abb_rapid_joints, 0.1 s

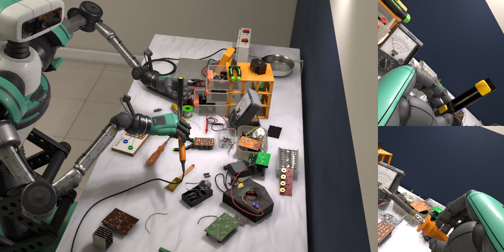R joints 60 36 -54 117 16 -54 61, 598 4 154, 42 39 -82, 84 17 52, 14, tips 15 32 124, 21 62 126, 4 60 126, -12 58 122, -27 57 109. L joints 81 81 -94 117 96 22 70, 568 192 173, 37 -93 -1, -93 -37 2, 13, tips 15 -31 124, 24 -58 126, 6 -59 126, -10 -43 56, -22 -42 51. Torso joints 154. Base. Camera 787 -1329 1181, -10 80 -59, 99 15 4
T_ROB_R: MoveAbsJ [60.4,36.5,-54.1,116.5,15.8,-53.7,61.3], vmax, fine, tool0;
T_ROB_R: g_MoveTo 13.7;
T_ROB_R: Set_thumb [15.4,32.4,124.3];
T_ROB_R: Set_index [20.6,61.8,125.7];
T_ROB_R: Set_middle [3.8,60.2,125.8];
T_ROB_R: Set_ring [-12.5,57.5,122.1];
T_ROB_R: Set_little [-27.1,56.7,108.7];
T_ROB_L: MoveAbsJ [81.5,81.1,-93.9,117.5,96.0,21.6,70.0], vmax, fine, tool0;
T_ROB_L: g_MoveTo 13.0;
T_ROB_L: Set_thumb [15.1,-30.7,124.4];
T_ROB_L: Set_index [24.1,-58.4,126.0];
T_ROB_L: Set_middle [6.3,-58.9,125.6];
T_ROB_L: Set_ring [-10.1,-42.5,56.0];
T_ROB_L: Set_little [-22.1,-42.2,51.1];
Set_torso [153.9];
Set_base [0.0,0.0,0.0];

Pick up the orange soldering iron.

T_ROB_R: MoveAbsJ [58.2,39.5,-53.3,118.3,14.4,-45.4,60.0], vmax, fine, tool0;
T_ROB_R: g_MoveTo 0.4;
T_ROB_R: Set_thumb [15.4,53.5,116.4];
T_ROB_R: Set_index [20.0,48.2,121.3];
T_ROB_R: Set_middle [4.3,53.9,123.2];
T_ROB_R: Set_ring [-12.0,53.9,120.9];
T_ROB_R: Set_little [-27.0,56.7,108.7];
T_ROB_L: MoveAbsJ [80.2,77.4,-94.6,121.8,123.2,30.2,41.8], vmax, fine, tool0;
T_ROB_L: g_MoveTo 0.1;
T_ROB_L: Set_thumb [16.6,-41.6,121.4];
T_ROB_L: Set_index [22.3,-50.5,123.0];
T_ROB_L: Set_middle [6.4,-55.0,124.2];
T_ROB_L: Set_ring [-10.4,-42.0,55.8];
T_ROB_L: Set_little [-21.7,-42.2,51.1];
